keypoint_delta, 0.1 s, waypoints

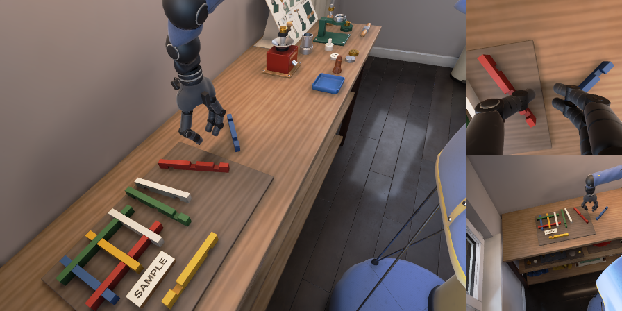R -131 508 602, 2 100 2, 69 -2 73, 31, tips 0 -28 176, 15 26 178, -15 26 178. Camera 590, -7 71 70, 100 9 0

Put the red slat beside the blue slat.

R442505438518498489468501506t500500500i500500500m500500500
